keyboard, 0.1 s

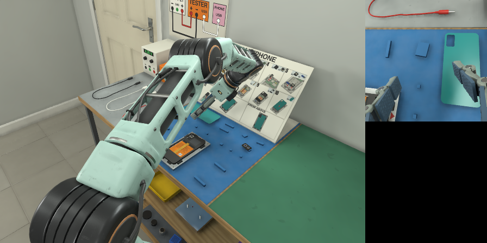R 73 569 845, -52 81 27, 47 1 88, 92. Base. Camera 647, 0 60 80, 100 0 0

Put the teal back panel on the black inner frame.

> d3 f2 w8 i1 e4 j1
